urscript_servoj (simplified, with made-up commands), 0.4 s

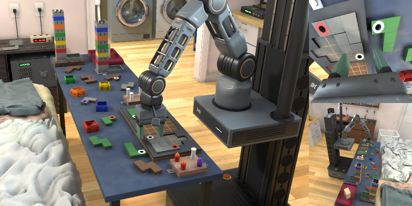R joints -15 28 117 0 35 105, 447 105 48, 0 0 -100, 100 0 0, 62. Torso joints 358. Base. Camera 856 1206 707, -33 -85 -42, -94 34 3
servoj([-0.2665, 0.4860, 2.0426, -0.0035, 0.6144, 1.8407])
rq_move(86)
set_torso([0.358])
set_base([0.000, 0.000, 0.0000])

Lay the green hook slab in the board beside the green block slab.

servoj([-0.2418, 0.6586, 1.7568, -0.0033, 0.7266, 1.8243])
rq_move(138)
set_base([0.000, 0.000, 0.0001])
